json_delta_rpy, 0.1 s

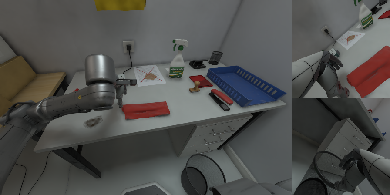R 115 -410 337, 40 -17 -90, 83 -35 43, 46, tips 13 19 135, 24 82 136, 6 82 135, -11 82 131. L 521 20 832, 0 0 -100, -99 14 0, 69, tips 12 -8 134, 25 -94 135, 6 -94 135, -11 -94 132. Base. Head -11 43. Camera 133 -18 1184, 72 -14 -68, -20 -98 0

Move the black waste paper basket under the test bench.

{"right": {"position": {"x": 0.3, "y": 0.3, "z": -10.2}}}
